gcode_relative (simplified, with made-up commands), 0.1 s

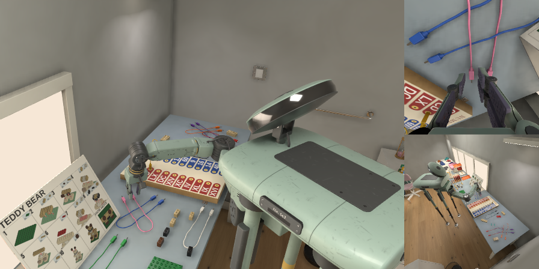R 729 171 826, 26 -3 -97, 13 99 0, 26. Base. Camera -331 706 1749, 67 -57 -47, -62 -79 7

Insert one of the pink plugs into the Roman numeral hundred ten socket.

G91 G1 X0.3 Y0.4 Z-6.0 A0.0 B0.0 C0.4 S26.4
